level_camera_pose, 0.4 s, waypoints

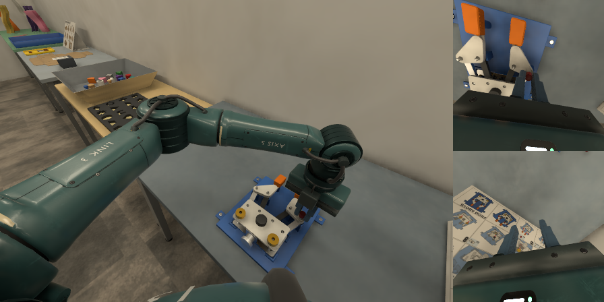R 425 286 156, 0 100 0, -10 0 100, 44. L 188 408 248, -1 100 0, 73 1 -68, 14. Base. Head 15 40. Camera 484, 0 65 76, 100 0 0
R606571289500600500490500600044 L547602312499600500573501432014 B500500500 E500500

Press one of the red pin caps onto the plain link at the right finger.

R606571289500600501490499600044 L547604312499600500573501432006
